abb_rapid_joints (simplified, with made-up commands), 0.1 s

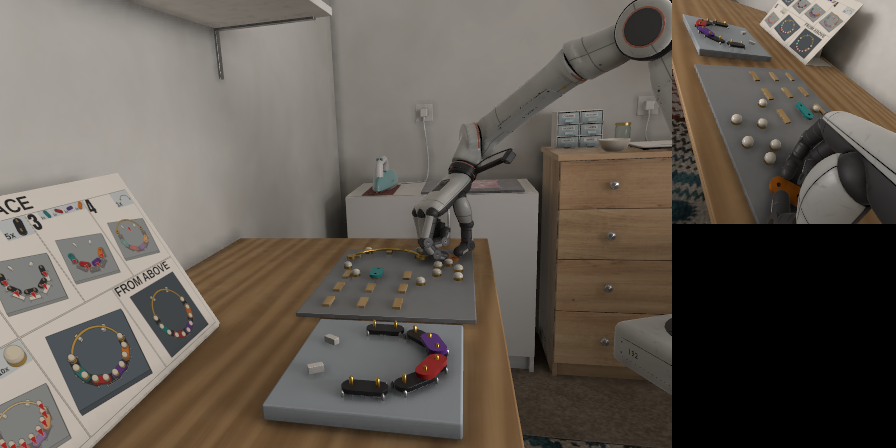R joints 64 17 105 20 80 -117, 391 -355 8, -5 20 -98, 97 24 0, 6, tips 24 46 155, 25 86 158, 9 61 105, -14 57 94, -30 55 85. Torso joints 343. Base. Camera 812 626 334, -17 -96 -22, -98 18 -6
MoveAbsJ [64.4,16.8,105.5,19.8,79.6,-117.3], v10, fine, tool0;
g_MoveTo 6.1;
Set_thumb [24.3,46.1,155.4];
Set_index [25.4,85.5,157.6];
Set_middle [9.1,61.5,105.4];
Set_ring [-14.0,57.1,94.2];
Set_little [-29.9,55.2,84.7];
Set_torso [342.8];
Set_base [0.0,0.0,0.0];

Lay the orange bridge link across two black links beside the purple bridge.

g_MoveTo 4.9;
Set_thumb [24.7,46.6,153.4];
Set_index [25.9,83.0,155.6];
Set_middle [9.0,61.5,104.0];
Set_ring [-14.1,57.1,92.6];
Set_little [-29.7,55.6,83.8];
Set_base [0.0,-0.2,0.0];
